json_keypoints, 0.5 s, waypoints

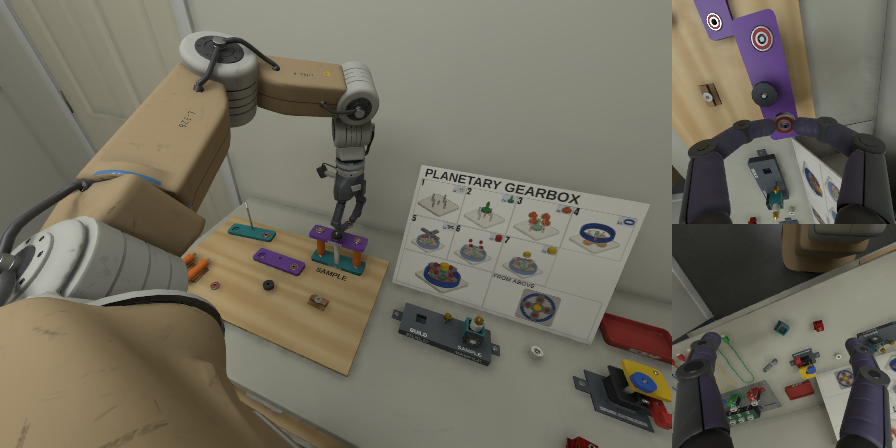R 337 -231 308, 0 0 -100, 0 100 0, 126, tips 0 -74 146, 0 74 147. L 436 416 142, 1 -1 -100, 97 23 1, 15, tips 0 17 130, 0 -15 131. Base. Head 48 39. Camera 82 64 548, 52 58 -63, 75 -67 0
{"right": {"points": [337.2, -231.4, 428.2, 336.9, -304.4, 308.1, 336.8, -158.3, 308.2], "thumb": [0.0, -74.4, 146.1], "index": [0.0, 73.6, 146.7]}, "left": {"points": [435.4, 417.1, 261.7, 453.6, 420.5, 141.9, 419.2, 412.2, 141.6], "thumb": [0.0, 16.7, 129.9], "index": [0.0, -15.3, 130.8]}, "base": [0.0, 0.0, 0.000], "head": [0.841, 0.673]}

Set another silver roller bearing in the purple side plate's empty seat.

{"right": {"points": [337.3, -230.2, 428.4, 337.1, -303.3, 308.5, 337.0, -157.2, 308.3]}, "left": {"points": [305.2, 555.7, 223.2, 315.1, 557.6, 103.2, 295.2, 553.2, 103.2], "thumb": [0.0, 8.2, 125.4], "index": [0.0, -2.0, 124.1]}}
